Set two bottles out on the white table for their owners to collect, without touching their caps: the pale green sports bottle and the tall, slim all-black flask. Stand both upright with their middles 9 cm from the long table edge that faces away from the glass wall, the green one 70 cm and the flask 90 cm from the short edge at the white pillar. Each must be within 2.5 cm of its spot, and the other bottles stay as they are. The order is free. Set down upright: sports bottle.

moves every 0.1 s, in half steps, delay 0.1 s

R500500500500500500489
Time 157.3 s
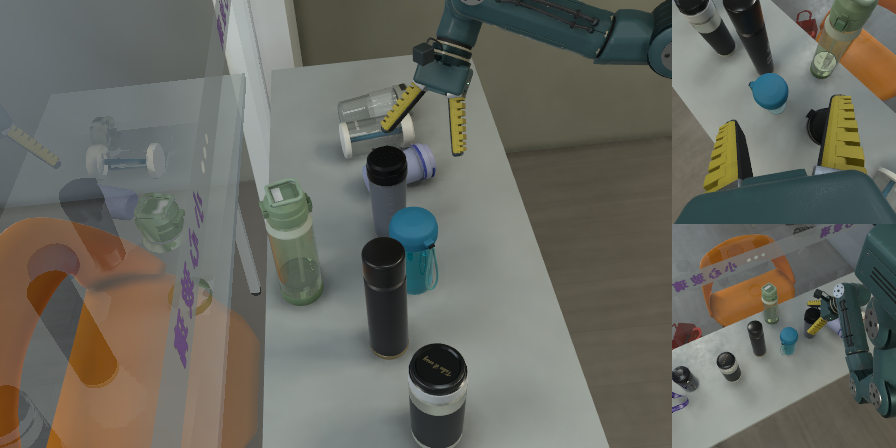C545 R516677467464578449411487544092e605635463

R494502489499494499500
R485508473496486496500
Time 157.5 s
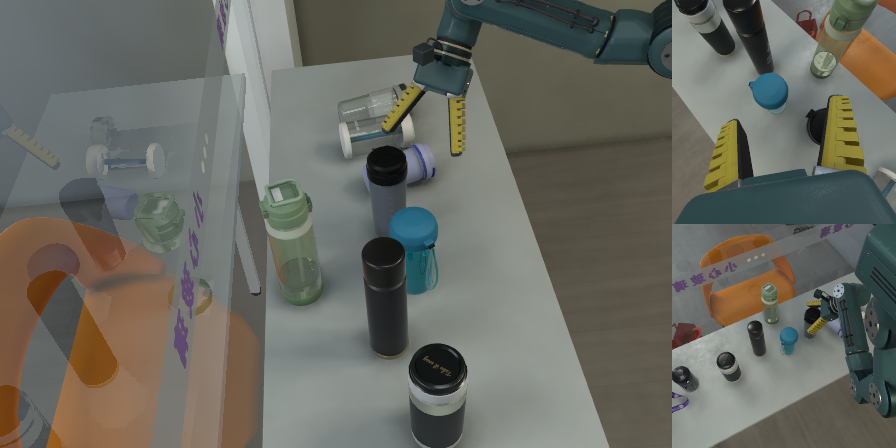C545 R516677466464578449411488544085e605635463

R473514459493476496500
R468518447490470496500
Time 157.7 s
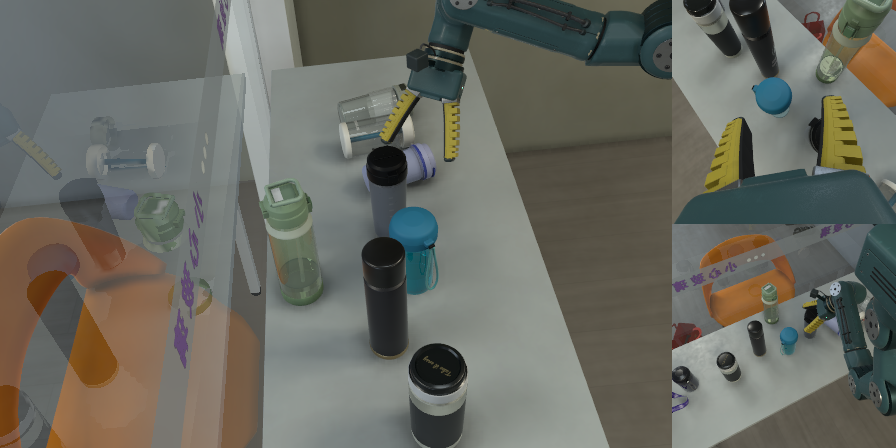C545 R514678463469578445408490537081e602635464

R464518440489468494500
R462516439487466493500
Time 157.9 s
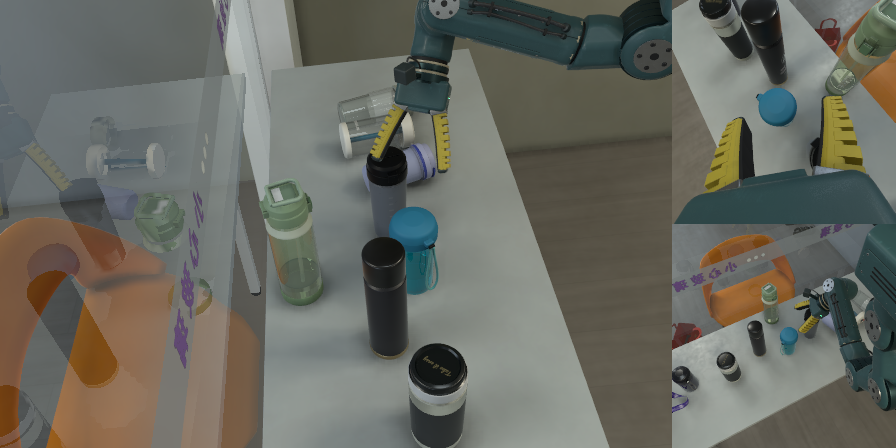C545 R510680456478576439404493526081e596636466

R459516442486468494500
R459516447484468496500
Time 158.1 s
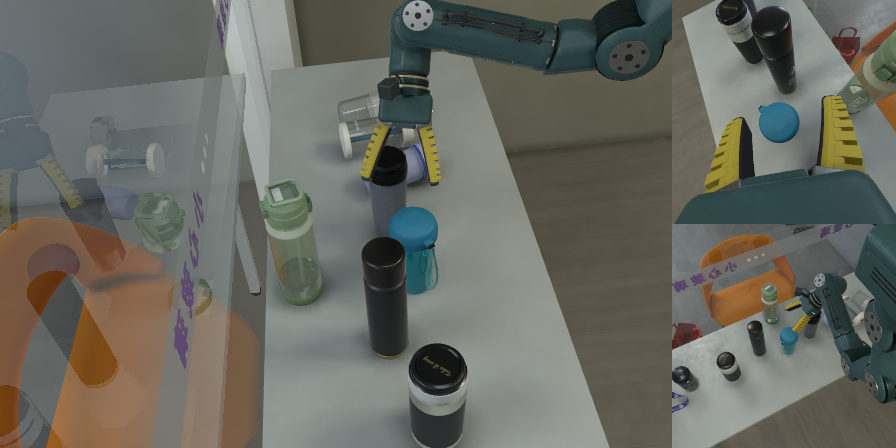C545 R506682449489573433401497513081e588637467

R462514450483468497500
R462514453484470498500
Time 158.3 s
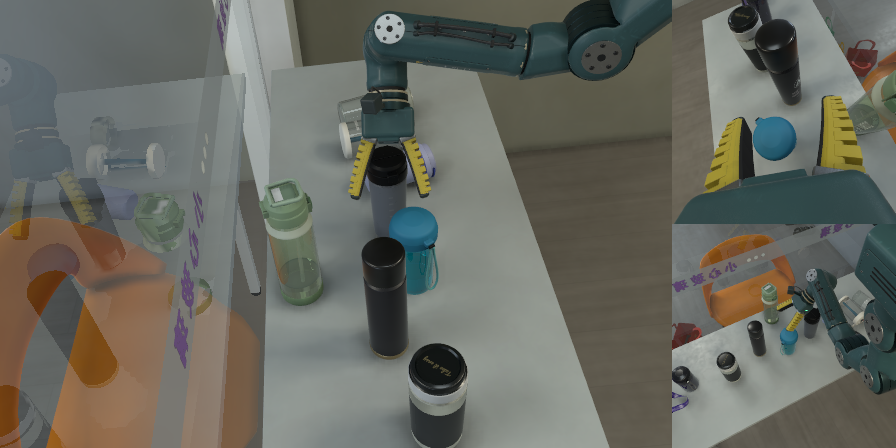C545 R501684443499569427400499501081e578636468

R471516459487476498500
R482516465490484499500
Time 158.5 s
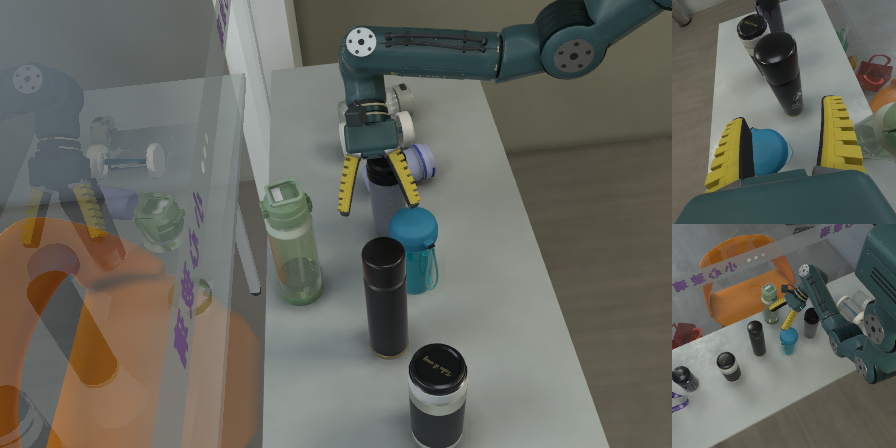C545 R497686438508564424401500489081e568635468

R493514476496492499500
hold
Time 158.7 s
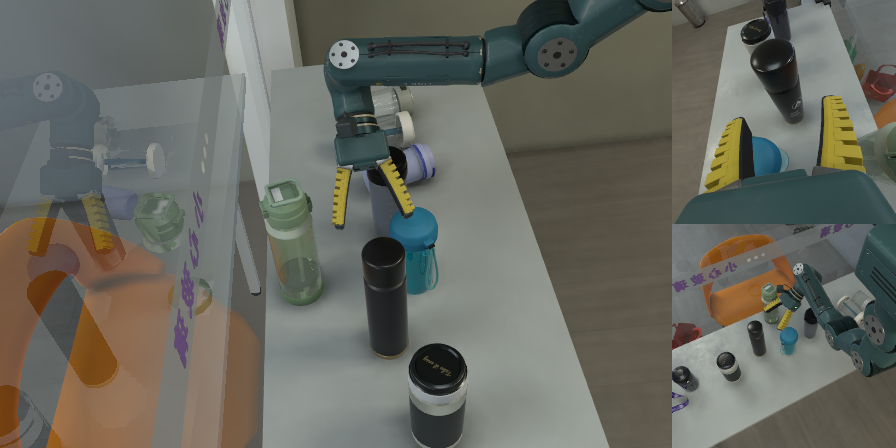C545 R496687434513562422401500484081e562634467

hold
hold
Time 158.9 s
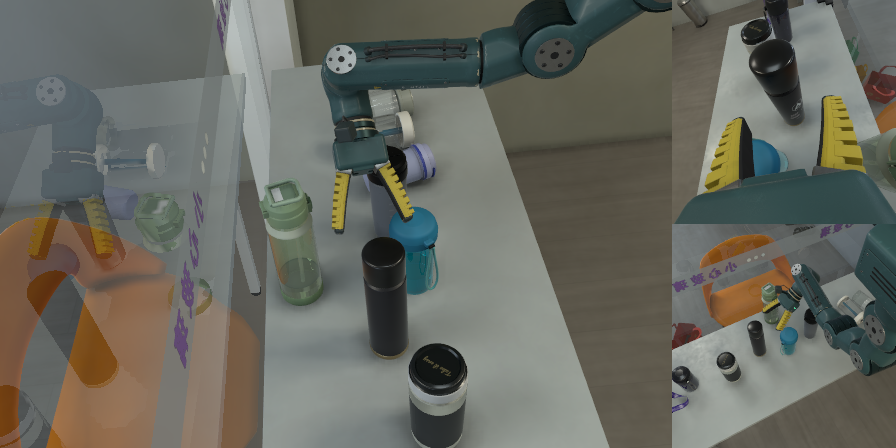C545 R496688434513562422401500484081e561633467

hold
R502514484
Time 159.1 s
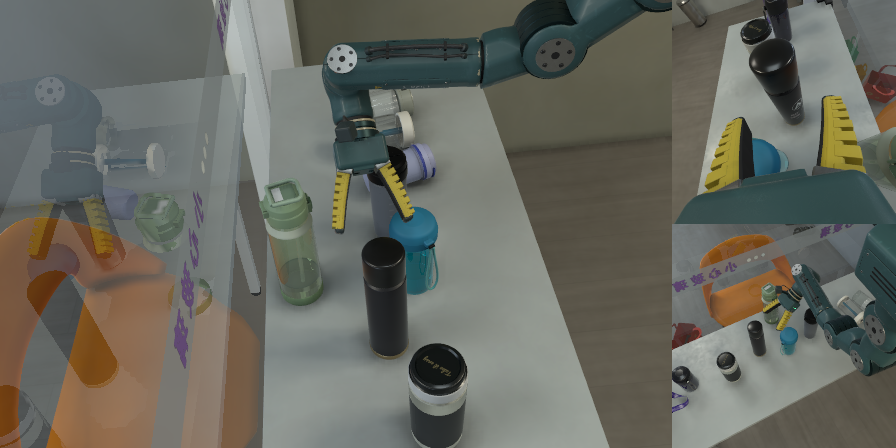C545 R496688434513562422401500484081e561634467

R505528465
R509538449
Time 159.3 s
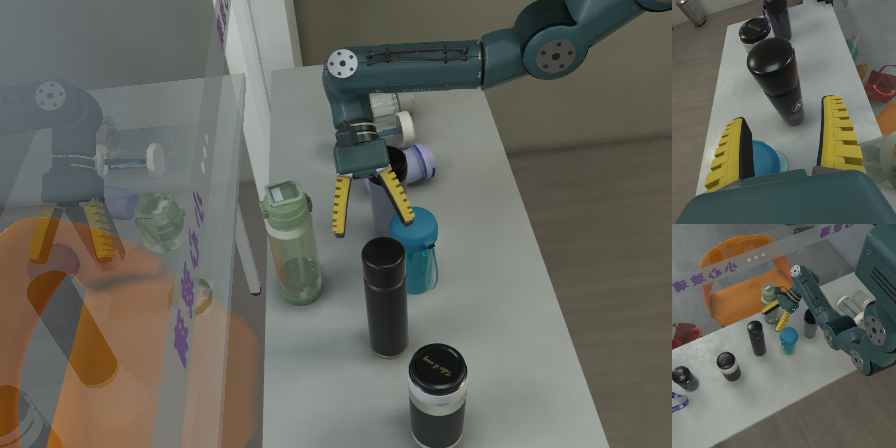C545 R496690431513562422401500484081e561634467

R509544443
R509544443
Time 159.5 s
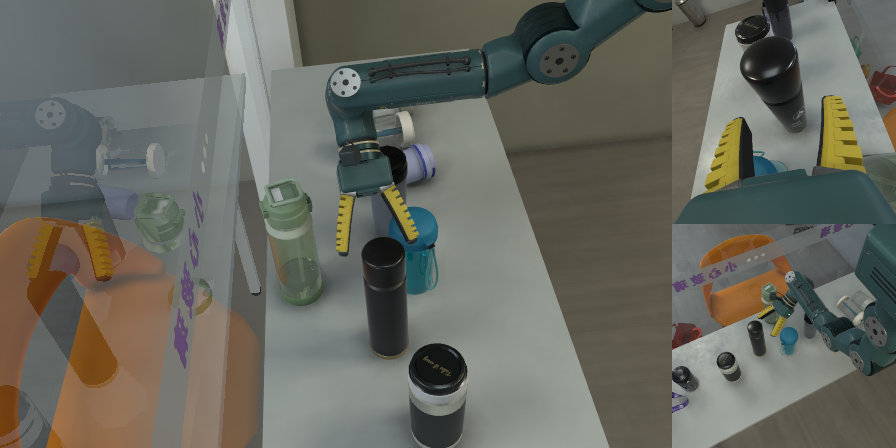C545 R497695425513562422401501484081e562635465

R506540449
R505530462
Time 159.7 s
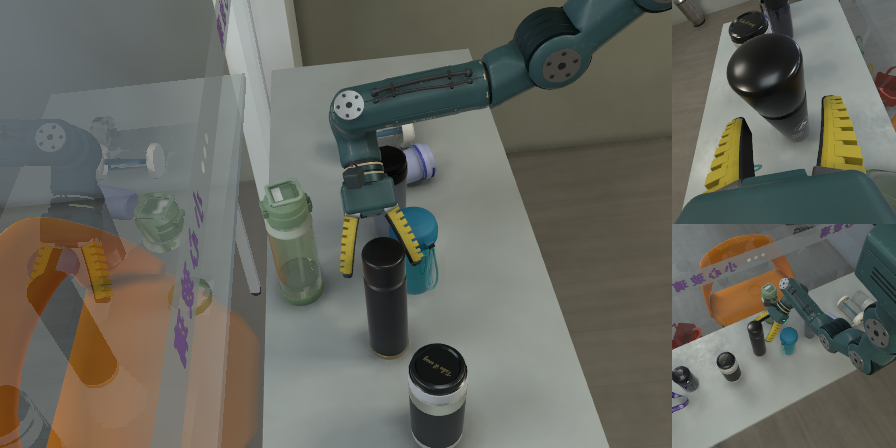C545 R498699419513562422401501484081e561635463

R504520473
hold
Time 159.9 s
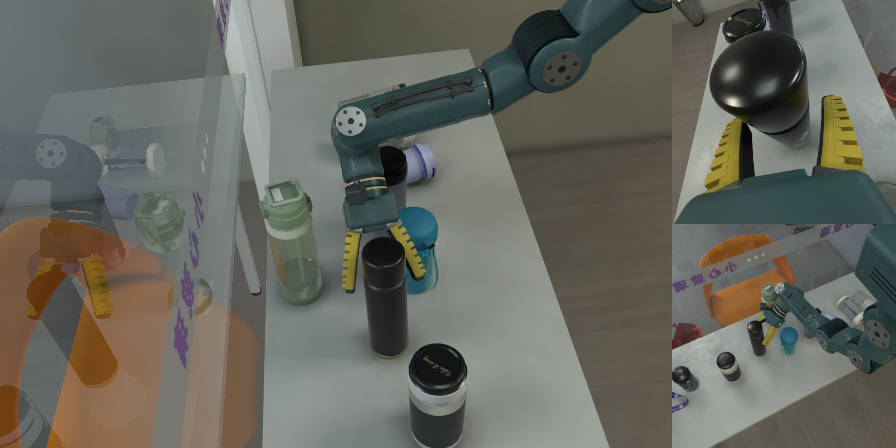C545 R498702415513562422401500484081e561635461

R501504496
R497500500499500501500
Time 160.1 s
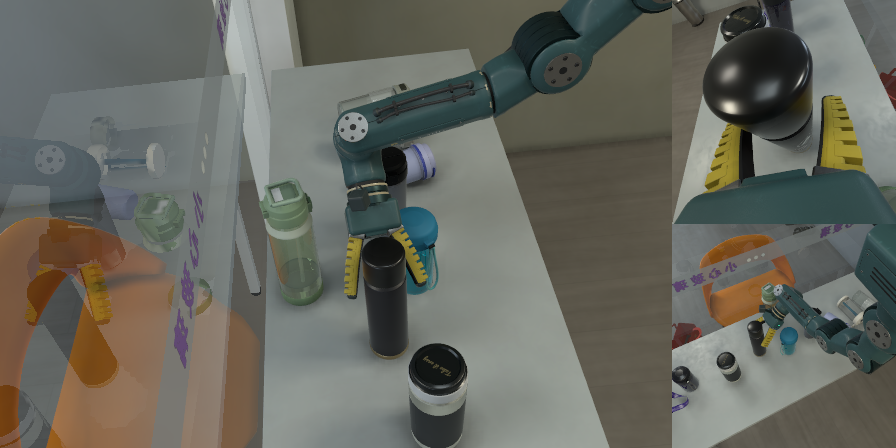C545 R499703414513562422401501484081e561636461

hold
hold
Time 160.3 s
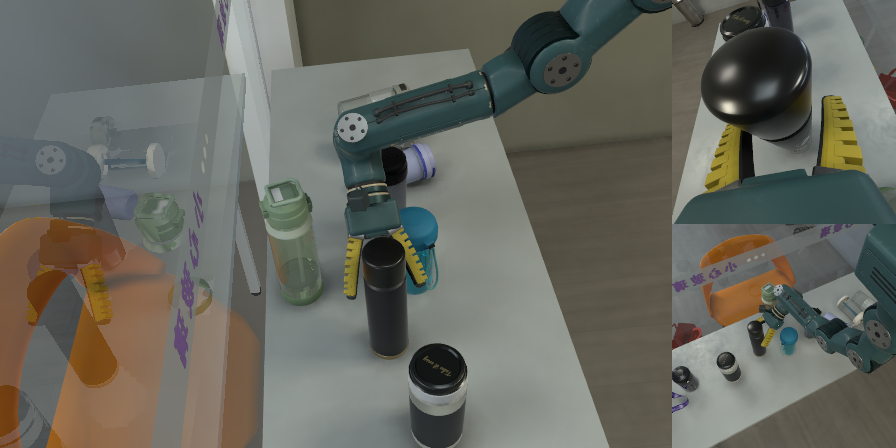C545 R499703414513561422401500484081e561636461

R500498500500500500460
hold
